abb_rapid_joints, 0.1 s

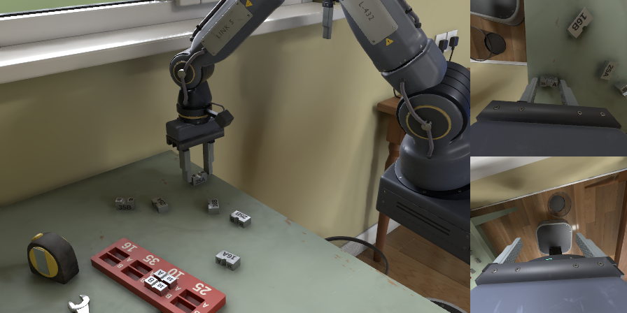R joints -41 37 -2 73 -14 84 43, 443 41 255, 0 0 -100, 0 -100 0, 110. L joints 24 28 -22 96 -7 44 -31, 380 501 24, 0 0 -100, -12 99 0, 43. Torso joints 463. Camera -365 880 474, 76 -48 -45, -54 -84 -1
T_ROB_R: MoveAbsJ [-40.8,36.8,-1.7,72.8,-14.4,83.6,42.5], vmax, fine, tool0;
T_ROB_R: g_MoveTo 110.0;
T_ROB_L: MoveAbsJ [24.0,28.1,-21.8,95.6,-6.8,44.3,-31.2], vmax, fine, tool0;
T_ROB_L: g_MoveTo 43.3;
Set_torso [462.9];

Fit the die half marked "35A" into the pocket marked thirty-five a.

T_ROB_L: MoveAbsJ [24.1,28.3,-21.7,95.5,-6.7,44.2,-31.3], vmax, fine, tool0;
T_ROB_L: g_MoveTo 24.3;
